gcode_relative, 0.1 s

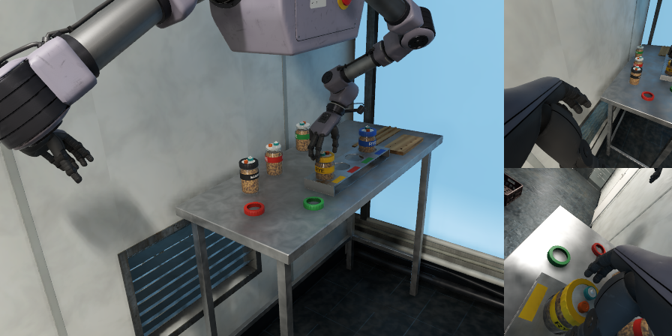R 210 -446 124, 4 -1 -100, 17 99 0, 80, tips 15 -1 124, 25 94 126, 5 94 125, -11 40 66, -27 38 60. L 352 331 322, -31 -39 -87, -77 63 -2, 87, tips 15 4 124, 25 -97 126, 5 -98 126, -15 -98 121, -38 -95 107. Base. Camera -559 744 687, 63 -67 -39, -75 -66 -7

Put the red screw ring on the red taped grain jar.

T1 G91 G1 X0.5 Y1.6 Z11.4 A0.0 B0.0 C0.0 S80.5
T2 G91 G1 X0.0 Y0.0 Z0.0 A0.0 B0.0 C0.0 S87.1
